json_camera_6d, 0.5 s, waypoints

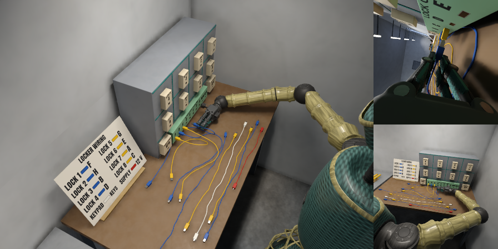R 84 2 1704, -56 60 -56, 1 69 73, 14. Base. Camera 1265, 0 -71 -71
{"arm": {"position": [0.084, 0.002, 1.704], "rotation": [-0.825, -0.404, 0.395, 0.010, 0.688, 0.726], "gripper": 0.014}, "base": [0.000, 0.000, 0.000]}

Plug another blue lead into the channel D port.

{"arm": {"position": [0.064, 0.002, 1.714], "rotation": [-0.825, -0.403, 0.396, 0.009, 0.692, 0.722], "gripper": 0.000}, "base": [0.000, 0.000, 0.000]}
